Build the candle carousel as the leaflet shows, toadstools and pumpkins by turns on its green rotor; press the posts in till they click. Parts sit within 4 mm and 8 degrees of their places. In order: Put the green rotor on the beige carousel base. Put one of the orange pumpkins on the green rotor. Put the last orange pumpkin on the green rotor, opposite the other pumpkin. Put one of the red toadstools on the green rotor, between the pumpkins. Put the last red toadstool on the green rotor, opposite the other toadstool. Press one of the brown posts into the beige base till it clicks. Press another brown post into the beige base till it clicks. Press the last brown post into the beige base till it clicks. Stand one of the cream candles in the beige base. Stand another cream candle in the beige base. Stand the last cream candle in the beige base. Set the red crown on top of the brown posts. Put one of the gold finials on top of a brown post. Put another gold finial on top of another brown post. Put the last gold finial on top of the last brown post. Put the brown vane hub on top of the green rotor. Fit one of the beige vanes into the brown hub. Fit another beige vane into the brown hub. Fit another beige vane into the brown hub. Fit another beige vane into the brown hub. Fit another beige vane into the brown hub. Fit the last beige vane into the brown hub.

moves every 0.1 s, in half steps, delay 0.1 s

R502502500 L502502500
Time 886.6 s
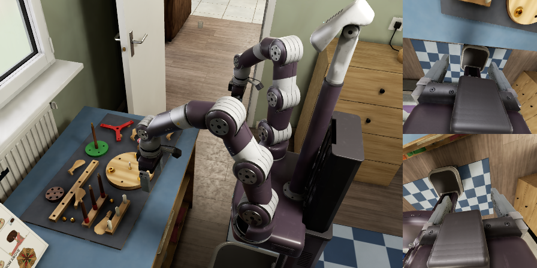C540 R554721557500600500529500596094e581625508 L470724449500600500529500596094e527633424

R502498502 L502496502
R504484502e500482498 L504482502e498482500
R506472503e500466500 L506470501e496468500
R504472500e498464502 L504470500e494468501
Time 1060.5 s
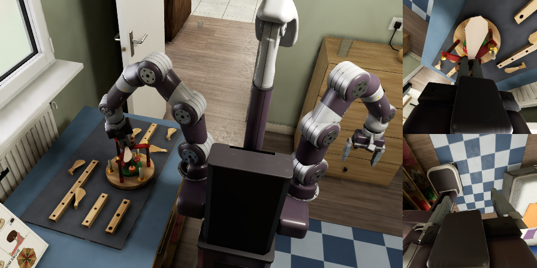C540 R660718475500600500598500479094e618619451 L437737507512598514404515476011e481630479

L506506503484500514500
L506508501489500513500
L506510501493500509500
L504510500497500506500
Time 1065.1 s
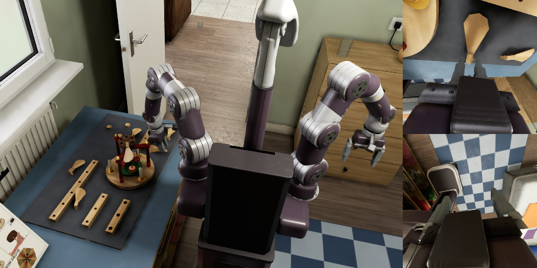C540 R660718474500600500598500479094e618619450 L471781551519597513525483595025e481660517

L504516500
L504506500
hold
hold
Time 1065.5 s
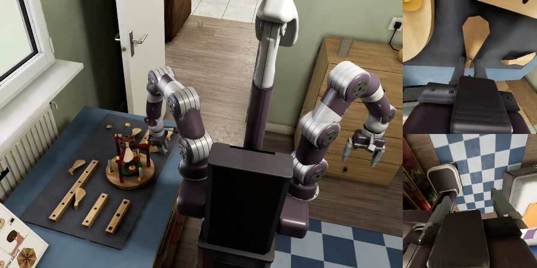C540 R660718474500600500598500479094e618619451 L471784551518597514524481595025e481663518

L504500496500500500475
hold
hold
hold
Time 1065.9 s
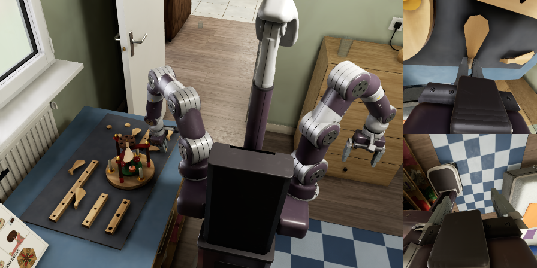C540 R660718474500600500598500479094e618619450 L471783552518597515524481595011e481663518

L503502494
L503486494
L499464494
L487440489502500504500
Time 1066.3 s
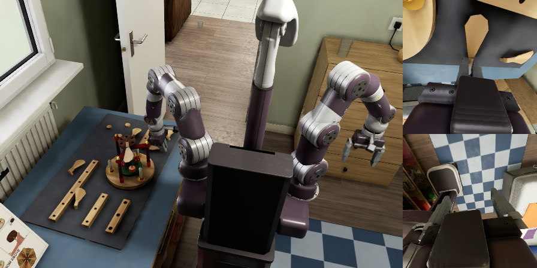C540 R660718475500600500598500479094e618619450 L471781551518597515524481595011e481662517

R504502498 L474424479503500506500
L461412472505500509500
L454404465505500509500
L452402459505502511500
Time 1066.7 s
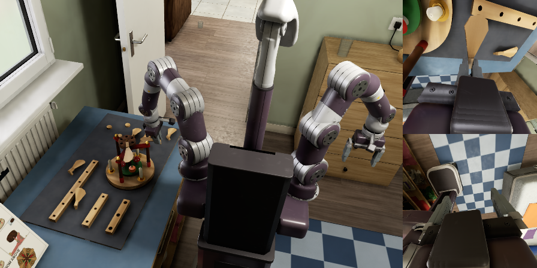C540 R660718474500600500598500479094e618619451 L464764547512597518525479595011e483648508

L450402456507502513500
L451404452506500515500
L447406450504500515500
L444414446505500513500
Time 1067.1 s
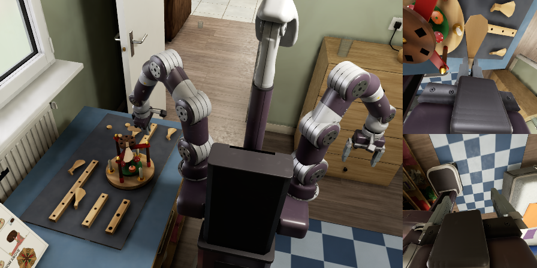C540 R660718474500600500598500479094e618619451 L452742537503597524527476593011e488634492

L440426443505500513500
L440446445505500511500
L441470449503500508500
L442496457503500508500
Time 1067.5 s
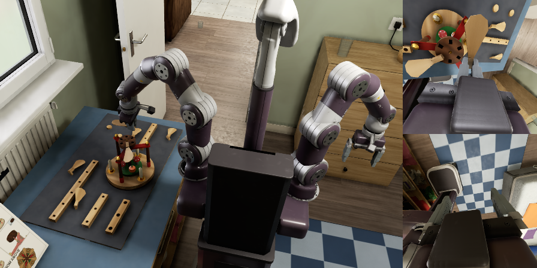C540 R660718474500600500598500479094e618619450 L439728525496596529530474592011e492627479

L448514464501498508500
L465524474501498506500
L480524484
L493514493
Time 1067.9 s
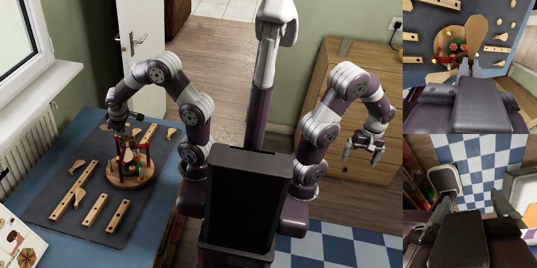C540 R660718474500600500598500479094e618619450 L429731518492595530530474592011e488629477

hold
hold
hold
L502504500502500500500
L502508502504500502500
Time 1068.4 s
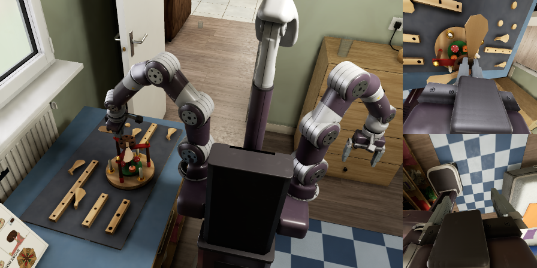C540 R660718474500600500598500479094e618619451 L428732518491595530530474592011e486629478

L504510502506500505500
L504510500505500507500
L504508498504500504500
L504506498
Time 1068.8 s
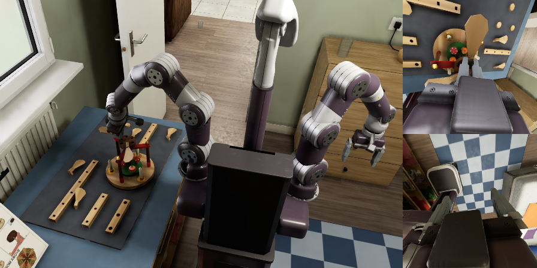C540 R660718474500600500598500479094e618619450 L428734518489594533531472591011e486630477

hold
L504502496
L507502495496500500500
L506502497492500497500
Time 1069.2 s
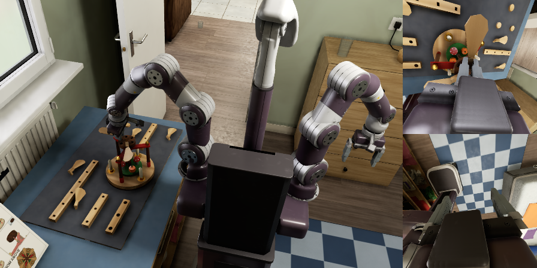C540 R660718474500600500598500479094e618619450 L428735518488593533531472591011e486631477

L504504500487500493500
L502506502479500490500
L502506502475500489500
L502506504477500489500
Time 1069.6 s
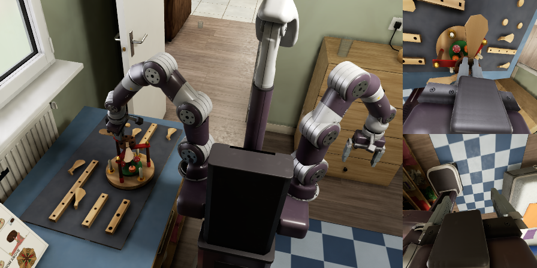C540 R660718474500600500598500479094e618619450 L428736517493597524530479593011e483631480

L502506504481498490500
L502506502481498490500
L502506502483500490500
L500508502485500490500
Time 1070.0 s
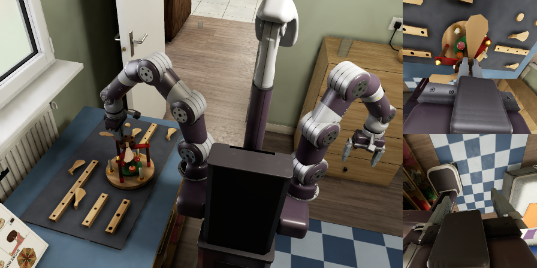C540 R660718474500600500598500479094e618619451 L428737518501600508528492596011e479633486

L502508500487498491500
L502510500491498493500
L504510500
R504504496 L504500496
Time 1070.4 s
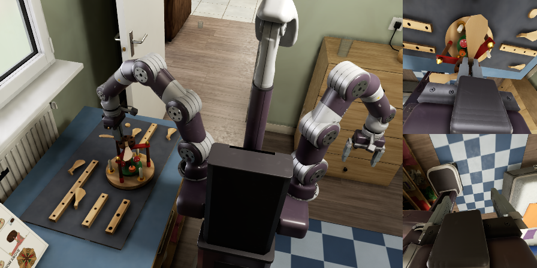C540 R660718474500600500598500479094e618619451 L427739519508600498527500596011e474637490

L504500498
hold
hold
hold
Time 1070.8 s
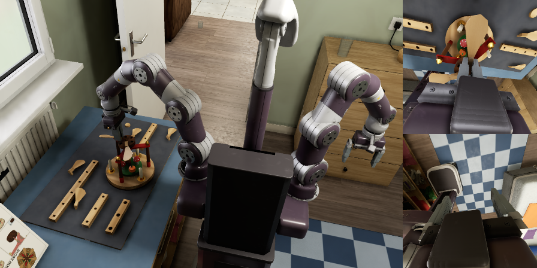C540 R660718474500600500598500479094e618619450 L427739519509600498527500596011e474637490

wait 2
L504500500498502496500
L502500500497502492500
Re457496485 L502502500497502492500e449530521
L504504498499500494500
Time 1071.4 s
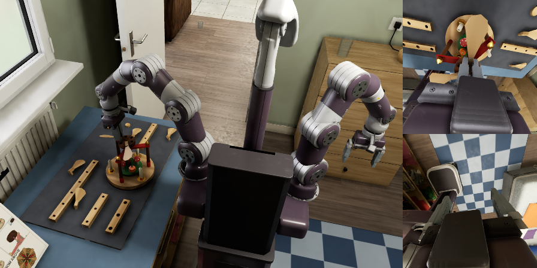C540 R660718474500600500598500479094e618619450 L427739519512599497528500596011e473638491

L504508498499500494500
L506512499498500496500
R502504498 L504502498500500500500
hold
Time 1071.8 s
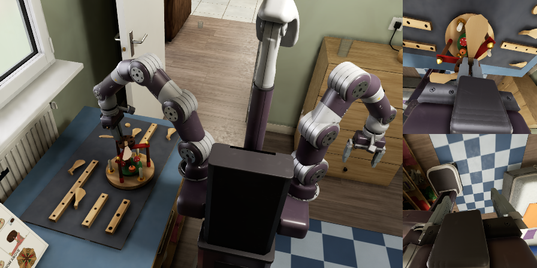C540 R660718474500600500598500479094e618619450 L427739519513599496528500596011e471638491

L504502498498500498500
hold
hold
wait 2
Re459496485 L504500498500500504500e468516515
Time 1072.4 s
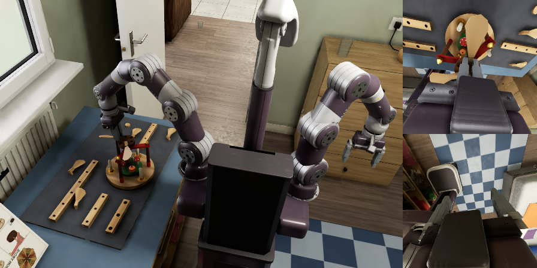C540 R660718474500600500598500479094e618620450 L427739519513599496528500596011e472637491

L504500498501500510500
L504502498503500510500
L504504498501500508500
L504508498
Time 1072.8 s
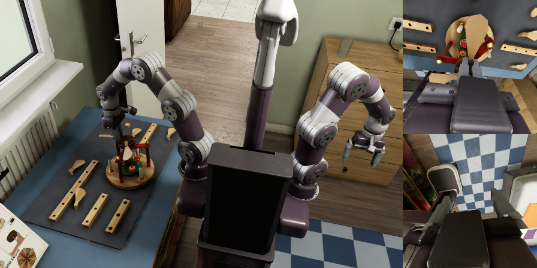C540 R660718474500600500598500479094e618620450 L427739519508600497528500596011e473635491

L504512498
R502504498 L502502498500500500500
L504502498
hold
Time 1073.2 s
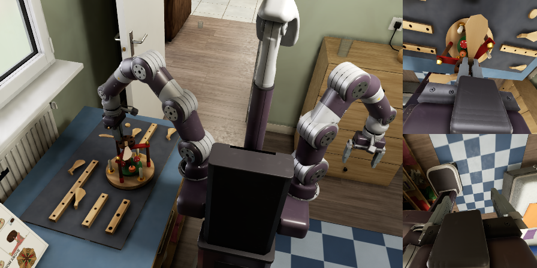C540 R660719473500600500598500479094e618620450 L427739519506600498528501596011e473634491

hold
hold
hold
L504502498500500500510
L504502498500500500509
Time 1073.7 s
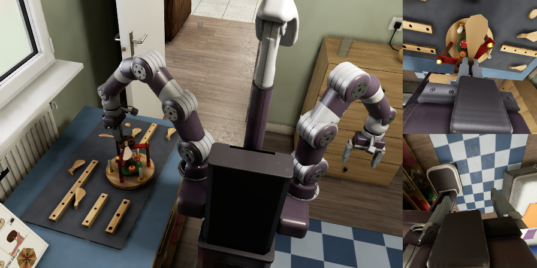C540 R660719473500600500598500479094e618620450 L427739519506600498528501596012e474634491

hold
L504486500
L504468500
L499460492500502500500
